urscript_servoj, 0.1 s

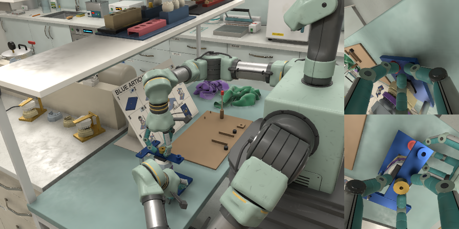R joints 87 5 -83 92 -133 119 138, 454 57 149, 0 -1 -100, 3 100 -1, 37, tips 0 -27 147, 23 13 147, -24 13 147. L joints 20 36 -27 125 -140 99 119, 385 95 34, 10 -66 -74, -10 74 -67, 11, tips 0 13 146, 12 -7 146, -12 -7 147. Torso joints 446. Base. Camera -81 758 763, 50 -72 -48, -84 -54 -6
servoj([1.5207, 0.0825, -1.4540, 1.6062, -2.3272, 2.0844, 2.4147]) # right
rq_move(188) # right
set_thumb([0.000, -0.027, 0.147]) # right
set_index([0.023, 0.013, 0.147]) # right
set_middle([-0.024, 0.013, 0.147]) # right
servoj([0.3504, 0.6316, -0.4768, 2.1845, -2.4474, 1.7311, 2.0734]) # left
rq_move(235) # left
set_thumb([0.000, 0.013, 0.146]) # left
set_index([0.012, -0.007, 0.146]) # left
set_middle([-0.012, -0.007, 0.147]) # left
set_torso([0.446])
set_base([0.000, 0.000, 0.0000])

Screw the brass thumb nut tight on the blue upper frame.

servoj([1.5599, 0.0883, -1.5078, 1.6054, -2.2447, 2.0011, 1.9119]) # right
rq_move(189) # right
set_middle([-0.023, 0.013, 0.147]) # right
servoj([0.3420, 0.6301, -0.4800, 2.1732, -2.4508, 1.7246, 2.0667]) # left
rq_move(216) # left
set_thumb([0.000, 0.029, 0.152]) # left
set_index([0.012, -0.007, 0.147]) # left
set_base([0.000, 0.000, -0.0001])
